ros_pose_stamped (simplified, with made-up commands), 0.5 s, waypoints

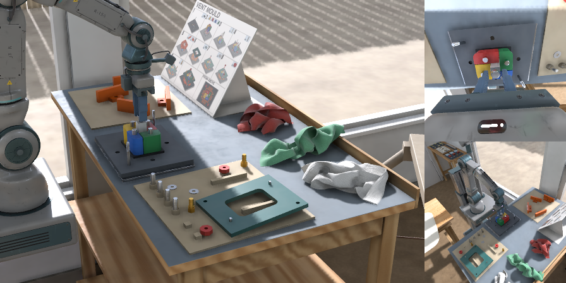R 405 43 971, 0 0 -100, 0 -100 0, 30. Base. Camera -124 -1539 1674, 38 82 -43, 91 -43 0
pose: {position: {x: 0.4053, y: 0.0431, z: 0.9713}, orientation: {x: -1.000, y: 0.002, z: 0.001, w: 0.001}}
gripper: {position: 0.0301}
base: {forward: 0.0000, left: 0.0000, turn_left: 0.000}

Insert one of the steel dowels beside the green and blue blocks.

pose: {position: {x: 0.3865, y: -0.0482, z: 0.9869}, orientation: {x: -0.992, y: 0.124, z: 0.000, w: 0.001}}
gripper: {position: 0.0271}
base: {forward: -0.0002, left: 0.0000, turn_left: 0.000}
